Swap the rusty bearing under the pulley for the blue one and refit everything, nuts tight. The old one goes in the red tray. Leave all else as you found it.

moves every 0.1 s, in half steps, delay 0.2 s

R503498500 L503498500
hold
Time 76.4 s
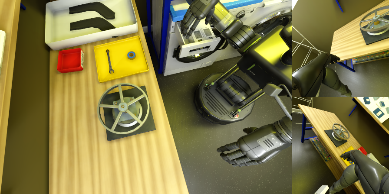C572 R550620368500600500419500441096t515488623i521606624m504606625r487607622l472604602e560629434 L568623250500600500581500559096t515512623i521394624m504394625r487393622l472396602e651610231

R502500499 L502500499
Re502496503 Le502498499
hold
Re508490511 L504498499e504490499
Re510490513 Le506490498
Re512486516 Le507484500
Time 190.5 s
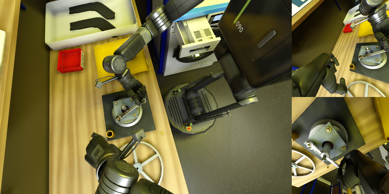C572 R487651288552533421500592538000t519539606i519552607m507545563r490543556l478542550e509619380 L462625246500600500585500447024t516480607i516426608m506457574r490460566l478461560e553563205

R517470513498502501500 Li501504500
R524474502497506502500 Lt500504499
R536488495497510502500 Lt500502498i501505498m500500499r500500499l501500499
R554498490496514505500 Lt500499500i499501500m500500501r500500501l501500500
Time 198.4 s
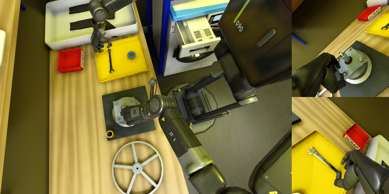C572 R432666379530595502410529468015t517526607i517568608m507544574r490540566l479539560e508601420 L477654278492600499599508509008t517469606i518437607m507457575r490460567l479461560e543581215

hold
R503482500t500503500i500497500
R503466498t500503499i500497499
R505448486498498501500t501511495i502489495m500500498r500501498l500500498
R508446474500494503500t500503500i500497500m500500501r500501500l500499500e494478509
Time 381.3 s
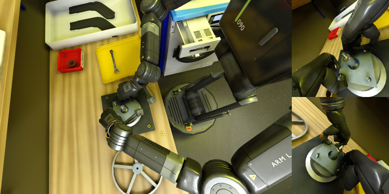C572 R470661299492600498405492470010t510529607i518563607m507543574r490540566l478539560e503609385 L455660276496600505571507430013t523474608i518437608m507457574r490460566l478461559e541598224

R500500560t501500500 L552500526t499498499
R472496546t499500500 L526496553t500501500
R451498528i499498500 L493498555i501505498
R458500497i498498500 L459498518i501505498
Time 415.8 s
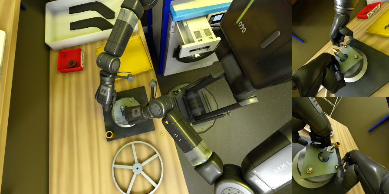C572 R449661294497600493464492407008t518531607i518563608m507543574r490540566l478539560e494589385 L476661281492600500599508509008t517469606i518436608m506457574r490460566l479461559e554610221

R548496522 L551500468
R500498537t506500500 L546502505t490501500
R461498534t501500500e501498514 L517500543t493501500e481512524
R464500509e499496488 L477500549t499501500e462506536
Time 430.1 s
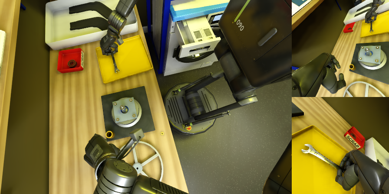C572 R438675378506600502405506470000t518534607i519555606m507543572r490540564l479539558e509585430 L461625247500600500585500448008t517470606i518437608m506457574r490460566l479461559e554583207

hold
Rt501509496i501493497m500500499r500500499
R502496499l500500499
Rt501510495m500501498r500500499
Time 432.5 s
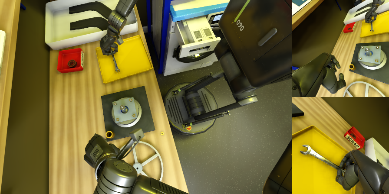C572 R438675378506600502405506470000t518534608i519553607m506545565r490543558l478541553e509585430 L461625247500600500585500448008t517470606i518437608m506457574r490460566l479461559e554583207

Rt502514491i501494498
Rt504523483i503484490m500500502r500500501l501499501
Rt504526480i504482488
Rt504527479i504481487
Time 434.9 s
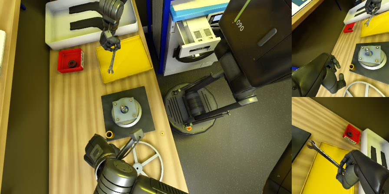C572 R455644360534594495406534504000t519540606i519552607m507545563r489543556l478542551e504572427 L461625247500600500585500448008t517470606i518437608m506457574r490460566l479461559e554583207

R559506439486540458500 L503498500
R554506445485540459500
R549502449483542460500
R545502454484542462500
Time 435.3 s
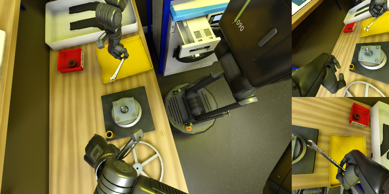C572 R468644345555580476424560526000t519540606i519552607m507545563r489543556l478542551e499574419 L461625246500600500585500448008t517470606i518437608m506457574r490460566l479461559e554583207

R542498456483544463500
R540496460483546463500
R535494464482546466500
R532494466483546467500
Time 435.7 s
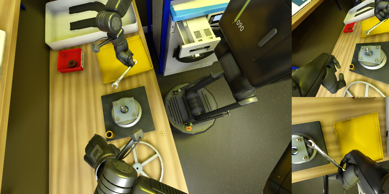C572 R478644334563559450453581536000t519540606i519552607m507545563r489543556l478542551e499579417 L462625246500600500585500448008t517470606i518437608m506457574r490460566l479461559e554583207

R532494469485544469500
R529492471483540470500
R522492479486532478500
R516494485491524484500e508506511
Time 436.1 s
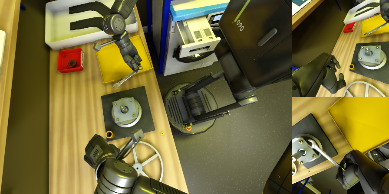C572 R483643327556541428482591537000t519540606i519552607m507545563r489543556l478542551e502584420 L462625246500600500585500448008t517470606i518437608m506457574r490460566l479461559e554583207

R511496492494514489500
R505498496496506495500
R502498499
hold
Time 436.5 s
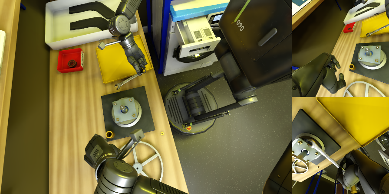C572 R487641322544527414503595531000t519540606i519552607m507545563r489543556l478542551e504586422 L462625246500600500585500448008t517470606i518437608m506457574r490460566l479461559e554583207

Rt503524481i506478482
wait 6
R500504493500496503500
R497512482502490506500
R493522468503484510500
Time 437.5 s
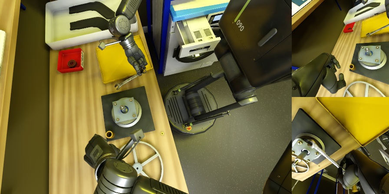C572 R487641322543525414504595530000t519540606i519552607m507545563r489543556l478542551e504587423 L462625246500600500585500448008t517470606i518437608m506457574r490460566l479461559e554583207

R492526459504480512500
R491528462503480510500
R493528470502484509500
R495530484502490506500
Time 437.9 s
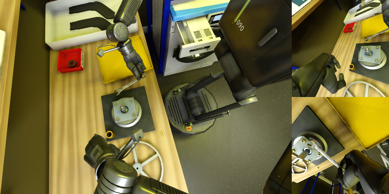C572 R486645317550529418496595531000t519540606i519552607m507545563r489543556l478542551e501589415 L462625246500600500585500448008t517470606i518437608m506457574r490460566l479461559e554583207

R500528493
R502518499
R501508502
R501502502
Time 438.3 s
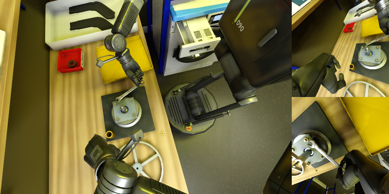C572 R485652312556532423490594532000t519540606i519552607m507545563r489543556l478542551e499592408 L462625246500600500585500448008t517470606i518437608m506457574r490460566l479461559e554583207

hold
hold
Rt503524482i506477481
hold
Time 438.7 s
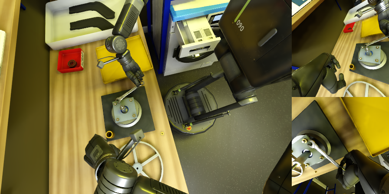C572 R485653312555532423490594532000t519540606i519552607m507545563r489543556l478542551e499592408 L462625246500600500585500448008t517470606i518437608m506457574r490460566l479461559e554583207

R502498499
R500500497
R498502494501502502500
hold
R498498497
R498496497498500501500
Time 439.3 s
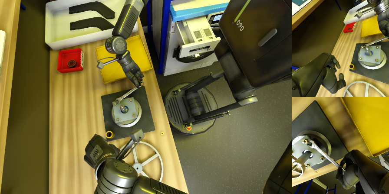C572 R484654311555533423490594533000t519540606i519552607m507545563r489543556l478542551e499593407 L462625246500600500585500448008t517470606i518437608m506457574r490460566l479461559e554583207

R496496495
R495498494
R494498492
R494498492
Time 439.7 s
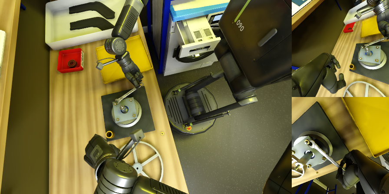C572 R483654310555533423489594532000t519540606i519552607m507545563r489543556l478542551e499593406 L462625246500600500585500448008t517470606i518437608m506457574r490460566l479461559e554583207

R495498494
R496498495
hold
R500496500
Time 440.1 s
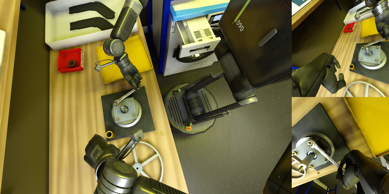C572 R482654308555533423490594532000t519540606i519552607m507545563r489543556l478542551e498593404 L462625246500600500585500448008t517470606i518437608m506457574r490460566l479461559e554583207

hold
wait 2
R504498495500506500500
R507498490500512500500
R510498483500518500500
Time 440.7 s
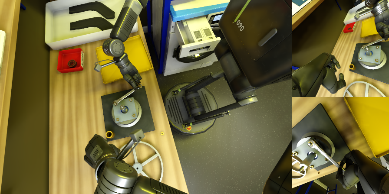C572 R482653308554533423490594532000t519540606i519552607m507545563r489543556l478542551e498593403 L462625246500600500585500448008t517470606i518437608m506457574r490460566l479461559e554583207

R513498478500524500500
R515498474498526501500e498496501
R516498471498528501500
R513496468500528500500t503523484i506477480
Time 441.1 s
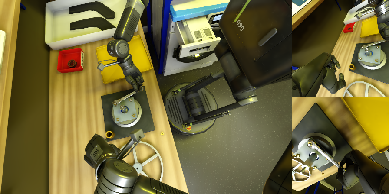C572 R483654305543533416494594534000t519540605i519552607m507545563r489543556l478542551e498593404 L462625246500600500585500448008t517470606i518437608m506457574r490460566l479461559e554583207

R512496466500528500500
R511496467498526501500
R509498466498526501500
R508496464500526500500
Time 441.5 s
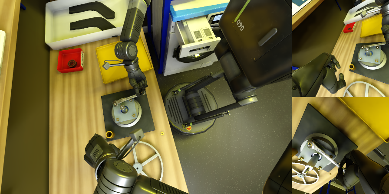C572 R485654299526533409501594534000t518541604i519552607m507545563r489543556l478542551e498592405 L462625247500600500585500448008t517470606i518437608m506457574r490460566l479461559e554583207

R507496462500526500500t503521486i506477479
R506496468498522501500
R504496472498516501500
Rt503521488
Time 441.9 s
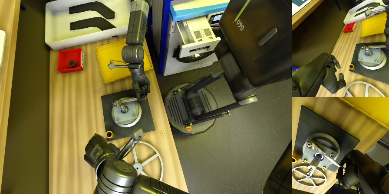C572 R485654294510533406507594534000t518541603i519552607m507545563r489543556l478542551e498592403 L462625247500600500585500448008t517470606i518437608m506457574r490460566l479461559e554583207

R502496486500504500500
R502496489
hold
hold
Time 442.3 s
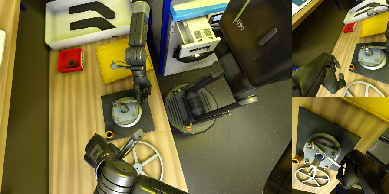C572 R485654292504533406509594533000t518541603i519552607m507545563r489543556l478542551e497593401 L462625247500600500585500448008t517470606i518437608m506457574r490460566l479461559e554583207

R502496486500502503500
R504496482498504501500
R505496476498504501500t503520490i506477479e512536489
R503496478498506501500e527566493
R501496482e527560493
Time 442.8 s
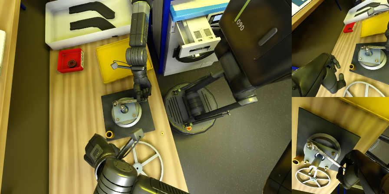C572 R485654292502533406510594533000t518541603i519553607m507545563r489543556l478542551e497593401 L462624247500600500585500448008t517470606i518437608m506457574r490460566l479461559e554583207

hold
R503496483498500501500
hold
R503496483
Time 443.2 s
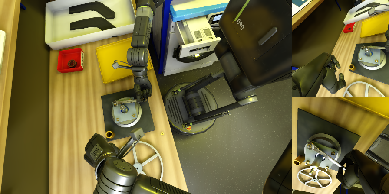C572 R485654291499533406511594533000t518541602i519553607m507545563r489543556l478542551e502602401 L462624247500600500585500448008t517470606i518437608m506457574r490460566l479461559e554583207

Rt502519492i506476478
hold
R502496486498496501500
R503496490498492501500
R500496497498488501500
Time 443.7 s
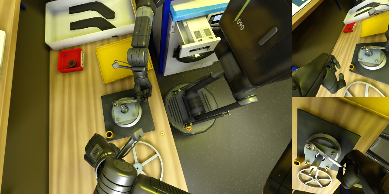C572 R485654291499533406511594533000t518541603i519553607m507545563r489543556l478542551e502602401 L462624247500600500585500448008t517470606i518437608m506457574r490460566l479461559e554583207

R501496504500484500500
R500496510500482500500
R501496514498480501500t503519491i507476476
R506496515498484501500
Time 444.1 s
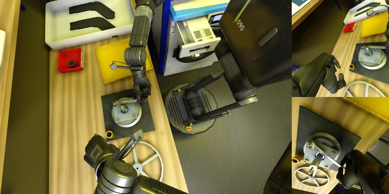C572 R485654292506533406509594533000t518541603i519553607m507545563r489543556l478542551e502602402 L462625246500600500585500448008t517470606i518437608m506457574r490460566l479461559e554583207

R516496515
R522490513501496502500
R524482512
R518476511
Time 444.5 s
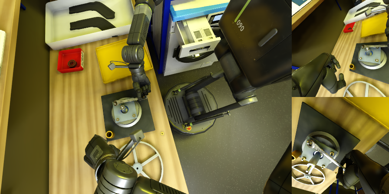C572 R487653295515532407505594533000t518541604i519553607m507545563r489543556l478542551e502601404 L462625246500600500585500448008t517470606i518437608m506457574r490460566l479461559e554583207

R514474512500494500500
R510478517500490500500
R509488523498484501500
R514498532498478501500
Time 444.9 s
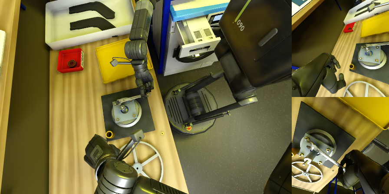C572 R490650297516533407504594534000t518541604i519553607m507545563r489543556l478542551e502599407 L462625246500600500585500448008t517470606i518437608m506457574r490460566l479461559e554583207

R515500541497472502500e505488526
R517500550497466502500i507476474
R519500553497462502500
R522502553498462501500
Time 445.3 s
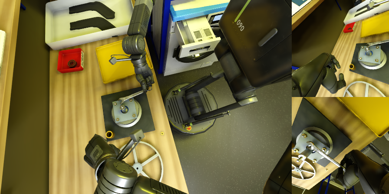C572 R493649304532532411497594533000t518541604i519553607m507545563r489543556l478542551e503598411 L462625246500600500585500448008t517470606i518437608m506457574r490460566l479461559e554583207

R522502553498462504500
R520502550498464504500
R518502544498468504500
R515504534498474501500
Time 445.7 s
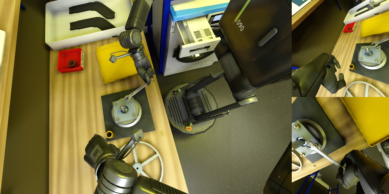C572 R498649315553531421488595530000t518541604i519553607m507545563r489543556l478542551e505596417 L462625246500600500585500448008t517470606i518437608m506457574r490460566l479461559e554583207

R512508526498480501500t503519492
R506514515500488500500
R503522508
R503520500
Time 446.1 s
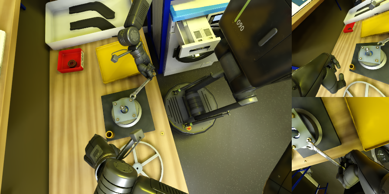C572 R501651321565531430482595526000t518541604i519553607m507545563r489543556l478542551e506596419 L462625246500600500585500448008t517470606i518437608m506457574r490460566l479461559e554583207

R503514500
hold
hold
hold
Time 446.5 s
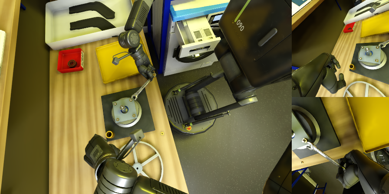C572 R501655322566531432482595526000t518541605i519553607m507545563r489543556l478542551e506597419 L462625246500600500585500448008t517470606i518437608m506457574r490460566l479461559e554583207

hold
R502498499500502500500
R502500499500506500500
R503502498499506498500
R503502498499506498500i507476473
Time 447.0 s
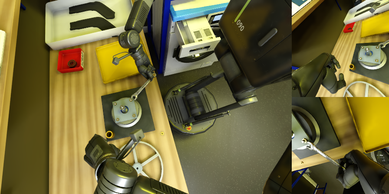C572 R501655322566531432482595526000t518541605i519553607m507545563r489543556l478542551e506597419 L462625246500600500585500448008t517470606i518437608m506457574r490460566l479461559e554583207

R503500498499506498500
R503500498499506498500
R502500499499506498500
R502500499499506498500
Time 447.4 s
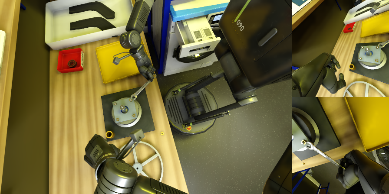C572 R501655321563530428485595527000t518541605i519553607m507545563r489543556l478542551e507598419 L462625246500600500585500448008t517470606i518437608m506457574r490460566l479461559e554583207

R500500497500506500500
R501500494500504500500
R500500493
R499498496
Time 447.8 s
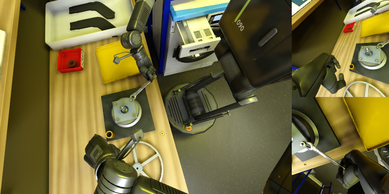C572 R501656320560529426487595527000t518541605i519553607m507545563r489543556l478542551e507599420 L462625246500600500585500448008t517470606i518437608m506457574r490460566l479461559e554583207

R498498497
R496496495
R497498492
R496498491
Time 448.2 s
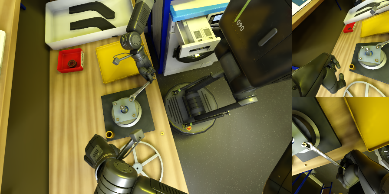C572 R500656319560529426487595527000t518541605i519553607m507545563r489543556l478542551e507599419 L462625246500600500585500448008t517470606i518437608m506457574r490460566l479461559e554583207

R494498489
R496496491
R498498494
R499498498
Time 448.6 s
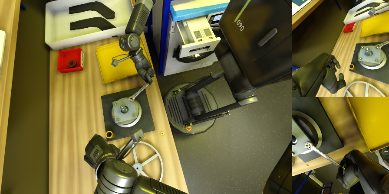C572 R499656317560529426487595527000t518541605i519553607m507545563r489543556l478542551e506599417 L462625246500600500585500448008t517470606i518437608m506457574r490460566l479461559e554583207

hold
hold
hold
R504498495500506500500
R509498488500512500500
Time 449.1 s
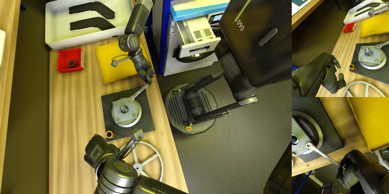C572 R499656317560529426487595527000t518541605i519553607m507545563r489543556l478542551e506599416 L462625246500600500585500448008t517470606i518437608m506457574r490460566l479461559e554583207

R514498482500520500500
R516498478500524500500
R517498475498526501500e504500505
R517498473498526501500
